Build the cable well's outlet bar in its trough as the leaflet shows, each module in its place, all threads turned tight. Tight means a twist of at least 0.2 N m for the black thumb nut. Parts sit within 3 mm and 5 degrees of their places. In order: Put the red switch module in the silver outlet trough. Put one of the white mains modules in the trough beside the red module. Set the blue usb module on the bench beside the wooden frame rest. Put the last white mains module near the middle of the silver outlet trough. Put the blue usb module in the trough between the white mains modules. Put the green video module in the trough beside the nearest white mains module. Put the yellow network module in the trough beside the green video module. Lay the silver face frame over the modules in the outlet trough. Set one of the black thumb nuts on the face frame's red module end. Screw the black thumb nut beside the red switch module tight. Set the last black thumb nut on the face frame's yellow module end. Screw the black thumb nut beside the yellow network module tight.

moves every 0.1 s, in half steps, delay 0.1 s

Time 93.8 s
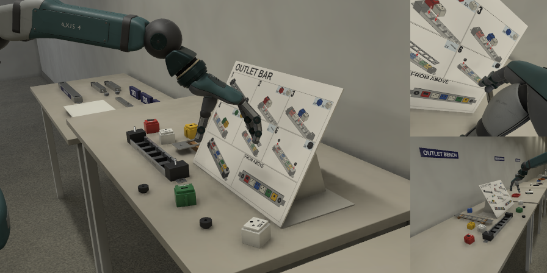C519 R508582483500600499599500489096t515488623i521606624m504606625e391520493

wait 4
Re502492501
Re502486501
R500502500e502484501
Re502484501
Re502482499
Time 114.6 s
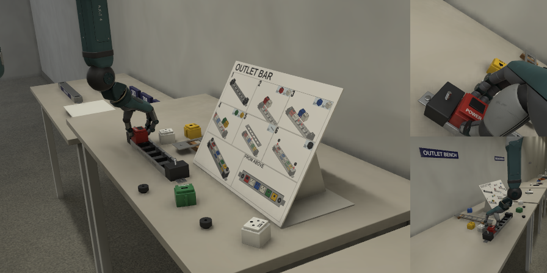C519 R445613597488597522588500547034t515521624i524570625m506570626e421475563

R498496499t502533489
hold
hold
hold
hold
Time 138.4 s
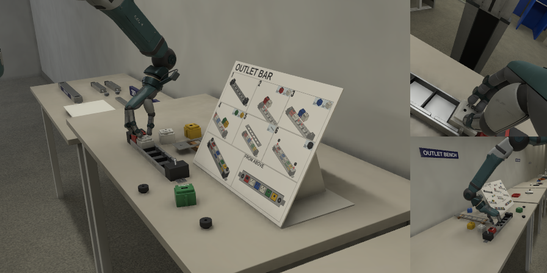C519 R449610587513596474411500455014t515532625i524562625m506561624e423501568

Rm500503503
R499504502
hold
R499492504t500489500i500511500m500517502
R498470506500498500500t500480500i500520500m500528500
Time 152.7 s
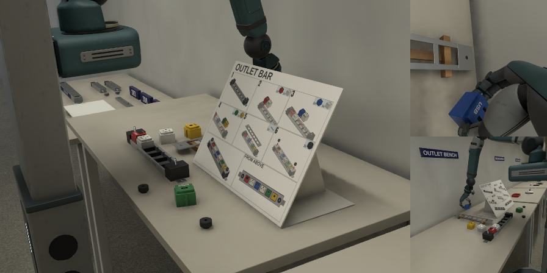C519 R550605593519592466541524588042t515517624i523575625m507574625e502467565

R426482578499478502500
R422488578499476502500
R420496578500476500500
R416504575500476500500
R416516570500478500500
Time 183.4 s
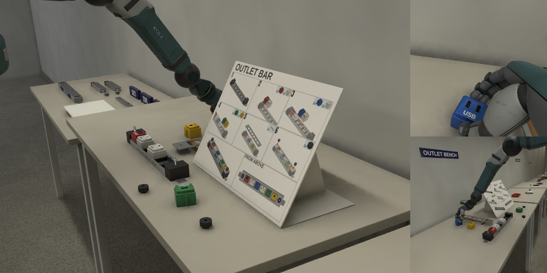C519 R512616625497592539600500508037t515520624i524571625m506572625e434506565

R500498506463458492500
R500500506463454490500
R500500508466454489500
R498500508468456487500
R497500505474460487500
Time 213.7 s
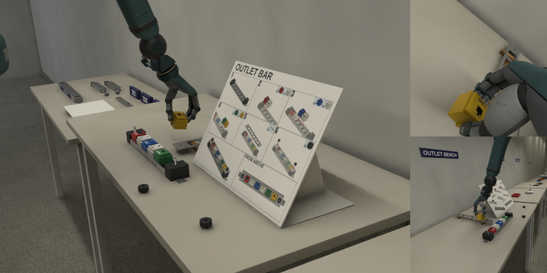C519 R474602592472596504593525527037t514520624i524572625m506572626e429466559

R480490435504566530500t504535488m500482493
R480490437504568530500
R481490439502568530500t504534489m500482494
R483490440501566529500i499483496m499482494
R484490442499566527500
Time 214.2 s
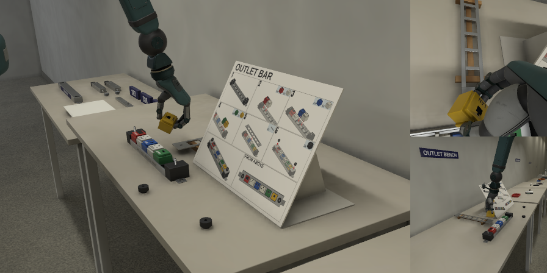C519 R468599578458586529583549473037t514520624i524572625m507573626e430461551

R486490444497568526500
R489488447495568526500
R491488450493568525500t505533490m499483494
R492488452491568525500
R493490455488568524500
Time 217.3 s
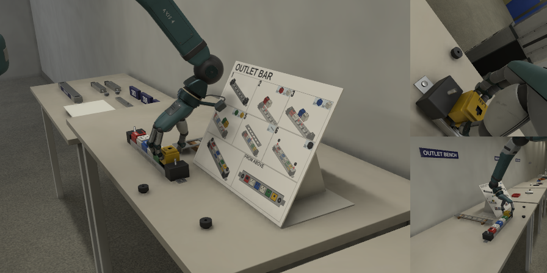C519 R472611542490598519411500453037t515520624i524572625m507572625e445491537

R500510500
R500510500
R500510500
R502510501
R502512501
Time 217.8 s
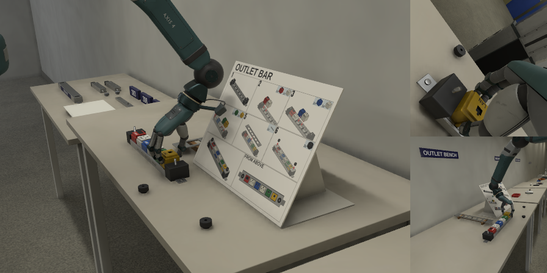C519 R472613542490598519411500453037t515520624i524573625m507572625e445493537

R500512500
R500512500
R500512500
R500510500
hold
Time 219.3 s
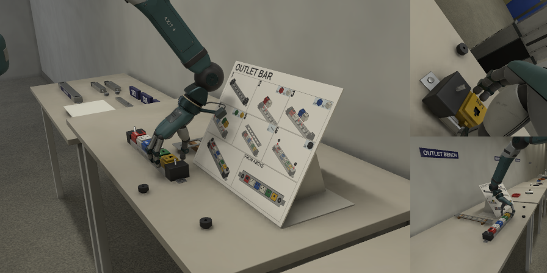C519 R472613542490598519412500453058t515511624i524585625m507582626e445492537

R492432514500496500500m500499500
R492438516500494500500t500501500i500498500
R493456513t500501500
R497478505
R499492502
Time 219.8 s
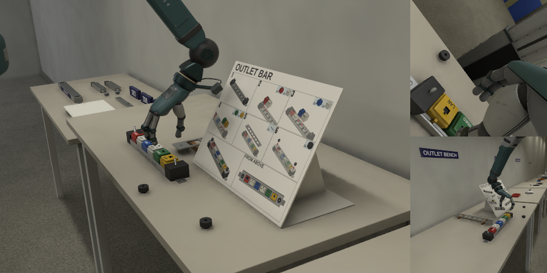C519 R470600545490598519413500451055t515512624i524582625m507582626e442480539

hold
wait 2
Rt500498501i499503501m499495498
Rt500490501i497511501m498482489
Rt500482500i494519500m499468471
Rt500480498i494519497m500469458
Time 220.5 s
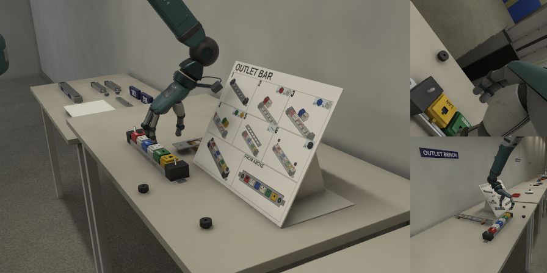C519 R470600545490598519413500451058t515506625i522589627m505569619e442480539

Rt500485498i494512497m502483464
Rm501494478
hold
Ri500502499m500499496
hold
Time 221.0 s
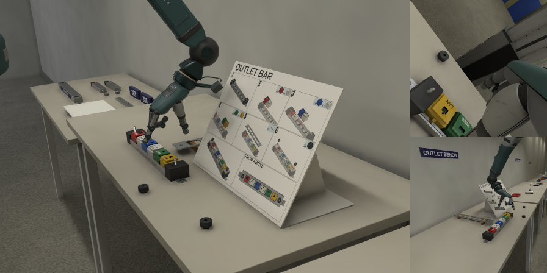C519 R470600545490598519413500451071t515488623i515605624m506544576e442480539

hold
B500500506
B500500516
R500500500 B500500530
R499500502 B500500542
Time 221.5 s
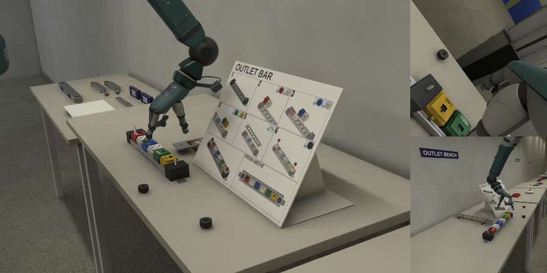C519 R469600548489598518414500448069t515488623i515602625m506544575e441480543

R499500504 B500500552
R499500504500498500500 B500500561
B500500568
B500500575
B500500579
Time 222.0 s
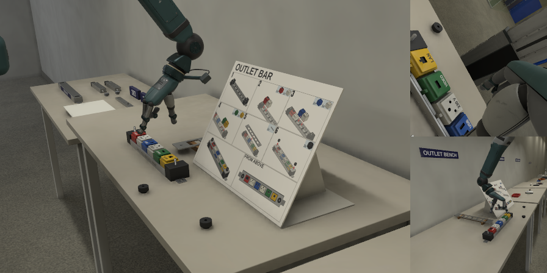C519 R457600576485598515429500429069t515488623i515602625m506544575e432481563

B500500582
B500500582
B500500580
B500500578
B500500572
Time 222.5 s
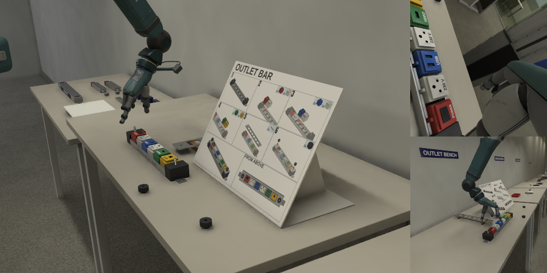C519 R437600603481598511450500413069t515488623i515602625m506544575e414481585

B500500565
B500500556
B500500546
B500500535
B500500523
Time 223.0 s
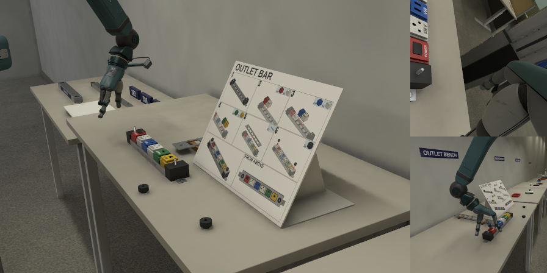C519 R416600619480598507469500405069t515488623i515602625m506544575e399481596

R503500498 B500500511
B504500503
R503500498 B513500499
B525500499
B536500500
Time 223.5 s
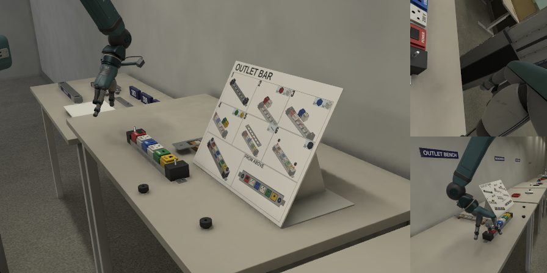C519 R414599623479598507472501404069t515488623i515602625m506544575e399480602

B546500500
B554500500
B561500500
B566500501
B569500501
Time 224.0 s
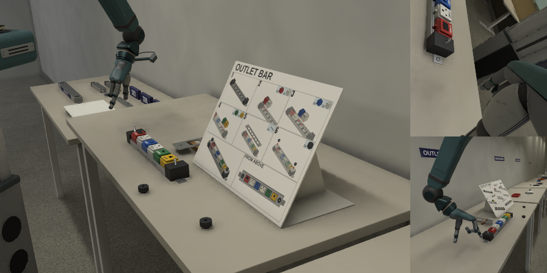C519 R424600648479598506472500404069t515488623i515602625m506544575e410480628

B570500501
R500500500500500500500 B569500501
B566500501
B561500500
B555500500
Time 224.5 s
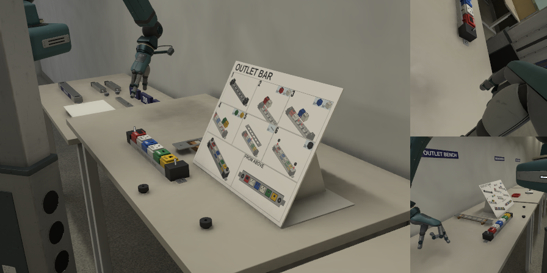C519 R437600682479598506473500404069t515488623i515602625m506544575e422481661

B547500500
B537500500
B526500500
B515500500
hold
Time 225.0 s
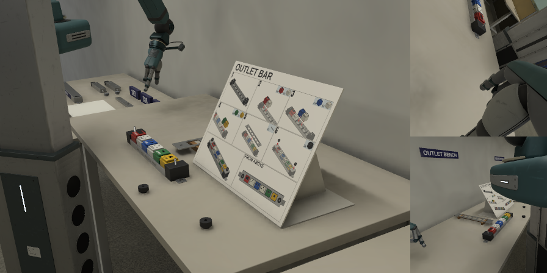C519 R444600701479598506473500404069t515488623i515602625m506544575e428481677

hold
hold
hold
hold
hold
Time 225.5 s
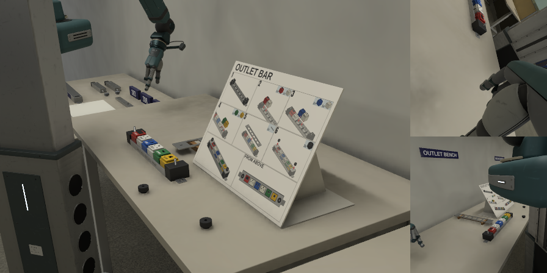C519 R444600701479598506473500404069t515488623i515602625m506544575e428480677

hold
hold
hold
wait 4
E494500
E474500
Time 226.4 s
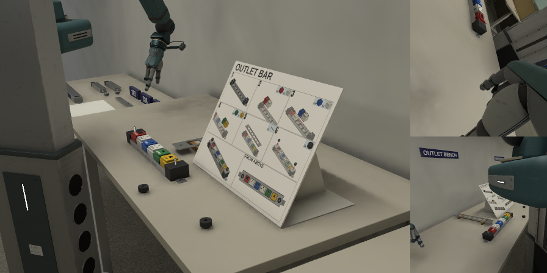C519 R444600701479598506473500404069t515488623i515602625m506544575e428480677

E443500
E408500
E379500
E361500
E356500
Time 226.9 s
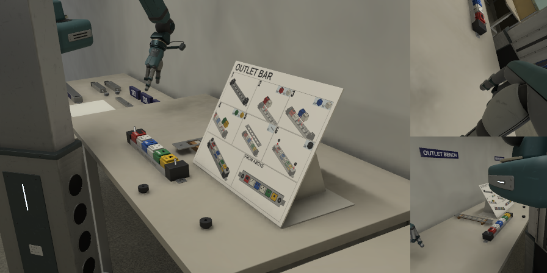C519 R444600701479598506473500404069t515488623i515602625m506544575e428480677

E366500
E389500
E423500
hold
hold
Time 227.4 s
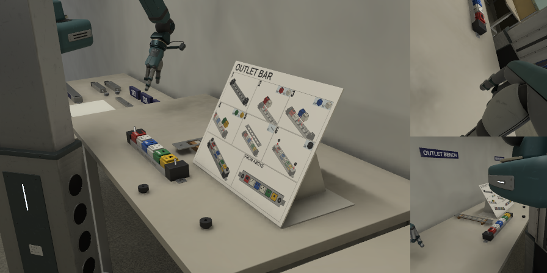C519 R444600701479598506473500404069t515488623i515602625m506544575e428480677

hold
hold
hold
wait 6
R512500482510498502500t500509501i500496500
R526502458520496502500i500496500
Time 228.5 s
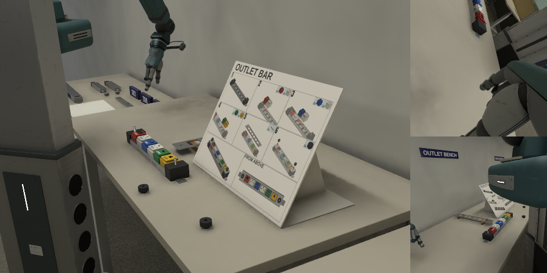C519 R444600701479598507473501404069t515488623i515601625m506544575e429479676

R542502430532492502500t500508501i500497500
R554504410540490498500t500506500
R562506396546486494500i500503498
R564506390546484488500t500501500i500507498
R566506388544484480500t500511501i500496501m500500498
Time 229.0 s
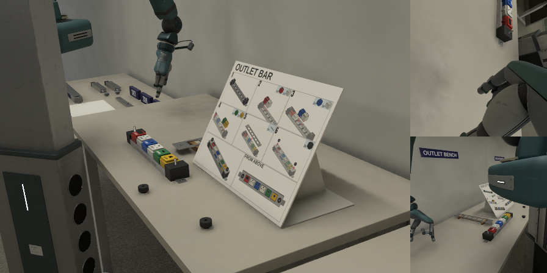C519 R458601680478591536482533407053t515500624i516593627m506544574e442463657

R564506392538482474500t500501500i500504498m500499500
R564506394532480470500
R564506396526480464500m500500501
R566506394520478460500
R566506394512478458500
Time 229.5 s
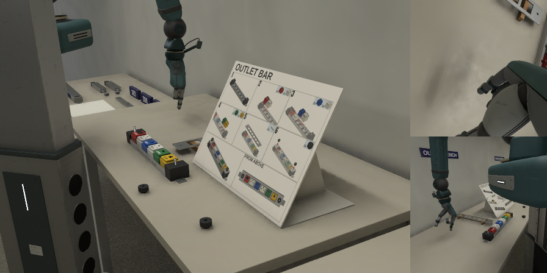C519 R477602650493579560514561422051t515502624i516593627m506543574e453458633

R568506392504476456500
R570506390498476454500t500510500i500499500m500500499
R570506388490474454500t501527499i500481502m500500497
R570506388482474454500t500498500i500506498m501500500
R570508388476472454500i499511497m500500501
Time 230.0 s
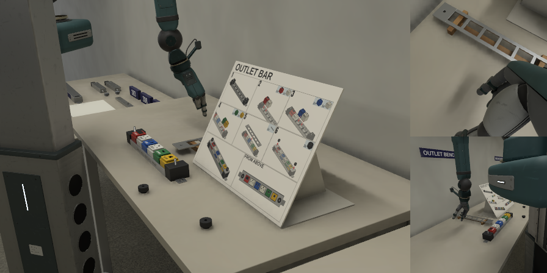C519 R493603625509581559549548427031t516517625i516582629m506544573e460462611

R568510392470474456500
R564516398466476460500
R558520410466478466500
R542524434472484476500i500505498
R526526460482492486500t500510500i500499500m500500499
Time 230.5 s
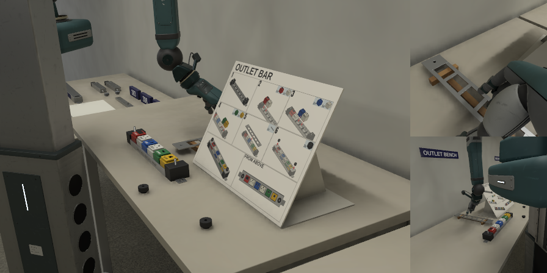C519 R510607600526588539574507434052t515501624i515593627m506544574e464473596

R512518480492496492500t501528498i501481501m500500497
Rt502542493i502464498
Rt500490500i500512497m500500501
Ri499521496
R502500500t499490502i499509498
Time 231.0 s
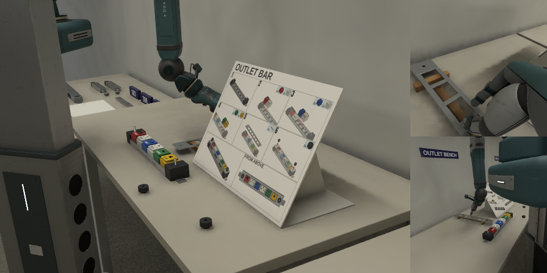C519 R512610596530589535576500435022t516522624i516575629m506543573e465477595

Rt500495499i500503497
Rt500493499i500507498
R500504500
R502508500500500500500
R504512498i500502500
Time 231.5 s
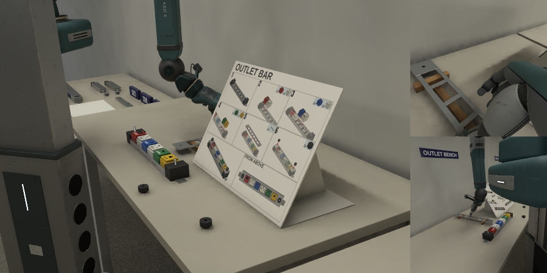C519 R512610596530589535576500435049t515503624i515591625m506544574e465478595

R504512498
R504512498
R504510498
R504510500
R502512500
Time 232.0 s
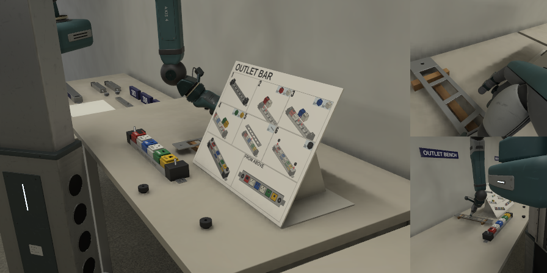C519 R514613595530589535576500435051t516502624i515592625m506544574e466481594

R500512500
R500512500
R500510500
R500510500
R500512500
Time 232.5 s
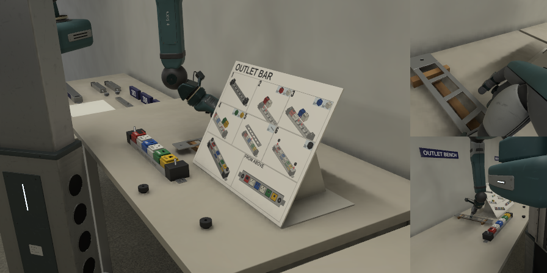C519 R514616596530589535576500435051t516502624i515592625m506544574e467483594

R498512500
R500510500
R500506498
R500504498
hold
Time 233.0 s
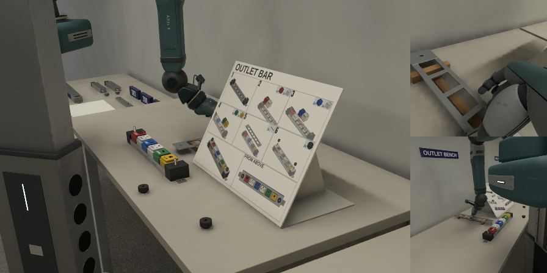C519 R514619595530589535576500435051t516502624i515592625m506544574e467486594

hold
Rt499504500i500497500
R498500502t499506500i500495500
Rt500506500i500495500
Rt500506500i500495500
Ri500495500
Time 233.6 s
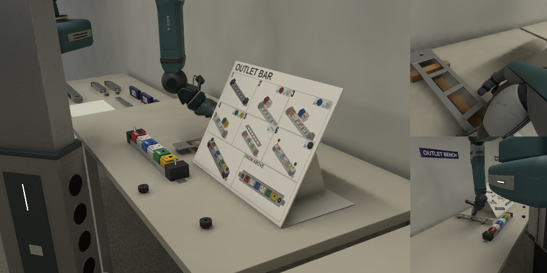C519 R514619596530589535576500435043t515507624i515587625m506544574e467486594

Rt500504500m500500499
R500500500498496502500t500502500m500500501
R502498502494492506500t500504500i500496500m500500499
R504498502490488508500m500500497
R504498504488484510500
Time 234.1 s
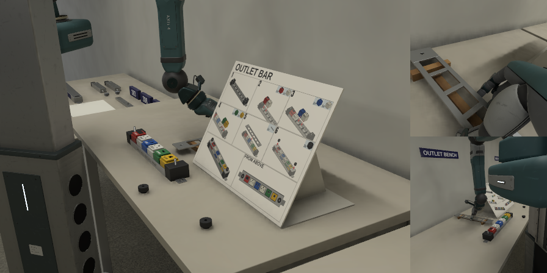C519 R514619596525591533579500439038t515510624i515584625m506544573e467485595

R504498506486482510500t500504500i501496500m500500497
R506498506486480508500m500500497
R506498506486482508500
R504498504488484508500i500496500
R502498504490486506500
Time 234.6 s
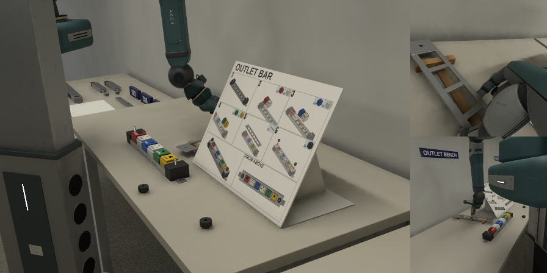C519 R514619597513596525588500453037t515511624i515583625m506544569e467482596

R502500504492488504500
Ri500497500
Rt500503500
Rt500502500i501498500m500500501
hold
Rt499502500m500500502
R500498502496496502500t499503500
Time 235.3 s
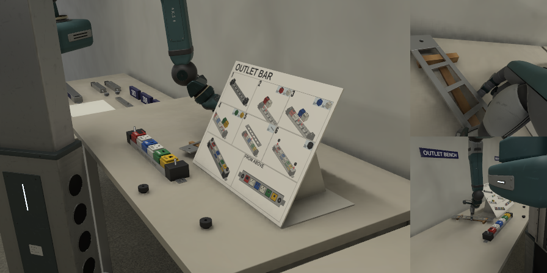C519 R515619597510597522590500457038t515510624i515583625m506544570e467482596

R502498504492490502500i500497500
R502500506490484504500t500504500i500496500
R500500506488482506500m500500499
R500500506488480504500
R500500508488480504500t499503500i500497500
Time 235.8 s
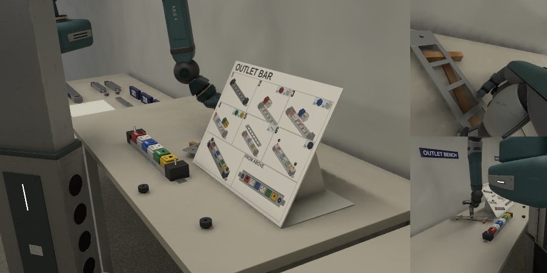C519 R515619597505599514595500469037t515511624i515583625m506544570e467481597

R500500508490484504500t499502500i500498500
R500500506492486502500m500500501
R500500504494490502500
R500500502496494502500
R500500502498496500500t499503500i501497500
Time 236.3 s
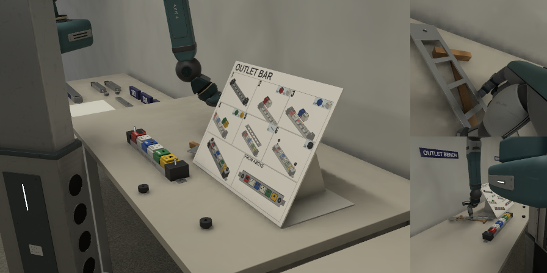C519 R515619598501600507598500480038t515511624i515583625m506544570e467480599

hold
Rm500500499
hold
Rt500503500
Rt500502500i500498500
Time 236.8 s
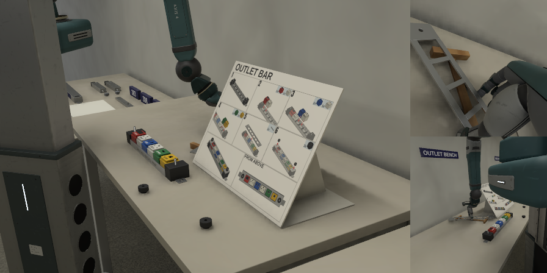C519 R514619598501600507598500481037t515511624i515583625m506544570e467480599

Rt500501500i500499500
R500500500502502500500t500499500i500501500
R500500498506508500500t500496500i500504500
R498500498508514498500t500496500i500504500
R498500496514520496500m500500501
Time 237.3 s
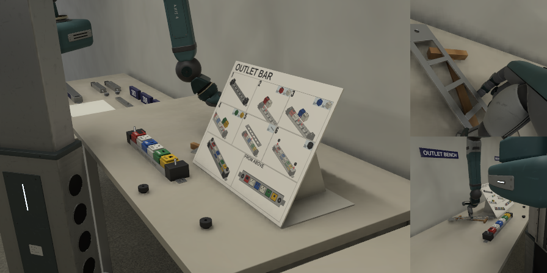C519 R514619598502599510597500475041t515508624i515586625m506544570e467480598

R498500496518526494500m500500503
R498500496520530492500m500500504
R496500496522530490500
R496500496520528490500m500500502
R496500496518524490500
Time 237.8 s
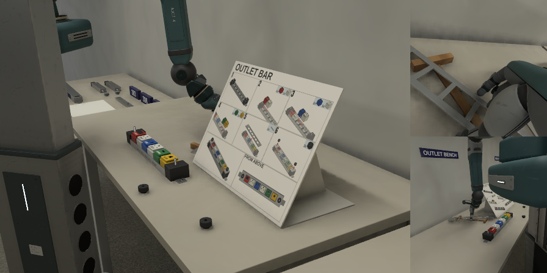C519 R514619598514596526588500452044t515507624i515587625m506544574e467482597

R498500498514518492500
R498502498508512494500
hold
hold
R500498500500500500500
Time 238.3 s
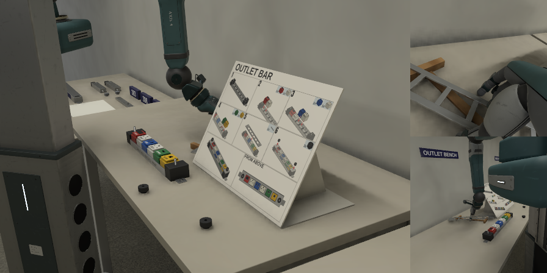C519 R514619598521593531583500444044t515507624i515587625m506544574e467484596

hold
Rt501505500i500494500
R500500502498498502500t501511500i500488500
R502500502498496502500t500511500i500488500
Rt500509500i500495500
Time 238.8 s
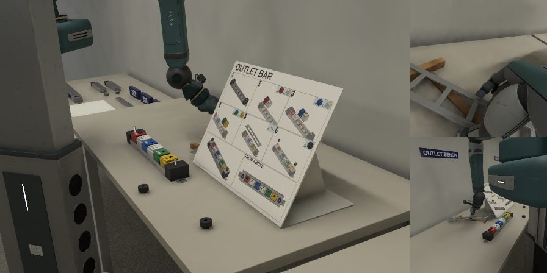C519 R514619598519593530584500445033t515513625i515579625m506544574e467483596

R500500500498498500500t500508499i501491499m500500499
Rt502524495i503475494m500500497
Rt503538489i505461487
Rt503540488i505460486m500500497
Rt503542486i503457484m500500497
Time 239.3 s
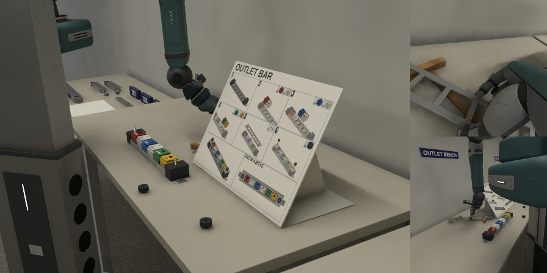C519 R514619598519594530584500446030t514516624i520577626m506544571e467483596

Rt506542486i501458484m500500497
Rt507539488i504461487m500500497
Rt506533491i502466490m500500497
R500496502t505528493i502470492m500500497
R500492504t504524495i502474494m500500497
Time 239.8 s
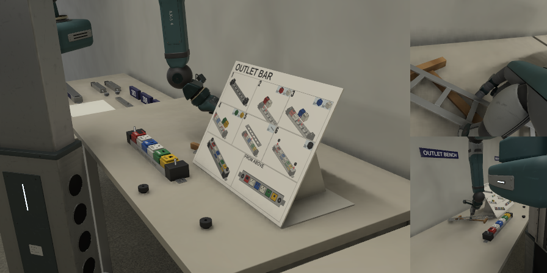C519 R514618598519594530584500446030t516515625i514577625m506544566e467483597

R498488510500498500500t502522496i504477496m500500497
R496486518500496500500t500519496i502479496m500501498
R492484530500494500500i502480496m500501498
R488480538500492500500t500521496i502478495
R482474544500490500500t501526495i504473494
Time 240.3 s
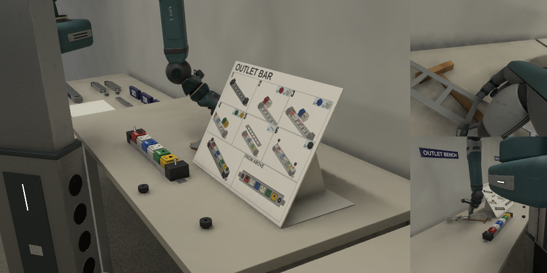C519 R512615604518594531586500450031t516515624i515578625m506545563e467479600

R480468548500490500500t502531493i504469492
R484462538500492500500t502533492i504468491
R492454532500494500500
R492456554500488500500t502532492
R486466590500480500500
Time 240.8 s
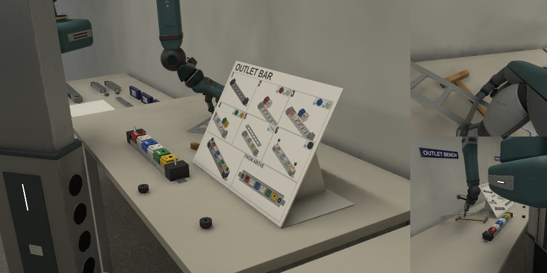C519 R509605614515593532590500457031t516515624i514577625m506545563e463469607

R482474618500474500500t501530493i504471492
R480476630500470502500t501528494i504472493
R480476632500470500500t501527494i505473493
R480478634500470500500t500526495i504474494
R480478636502470500500t500525495i503475494
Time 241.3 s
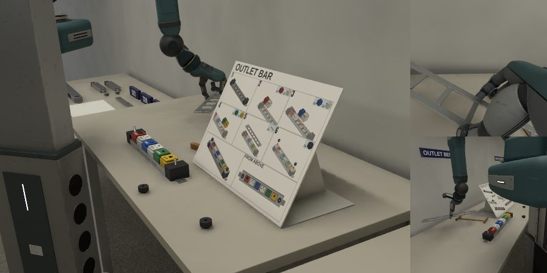C519 R504599646506594534598500482031t515514624i515577625m506545563e458464626

R480478636500470500500
R480480628500472500500
R480480616502476500500t502525495
R484484590502482500500
R488488564500488500500
